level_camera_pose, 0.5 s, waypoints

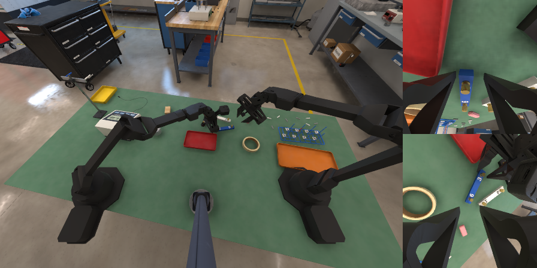R 202 512 457, -22 94 25, -62 -34 71, 30. L 88 642 492, 41 91 9, -19 -1 98, 42. Head 0 55. Camera 1508, 0 82 57, 100 0 0
R550628364478594525438466571030 L522661373541591509481499598042 E500500

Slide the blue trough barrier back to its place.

R550628364478594526438466571059 L517649373541591510480499598048
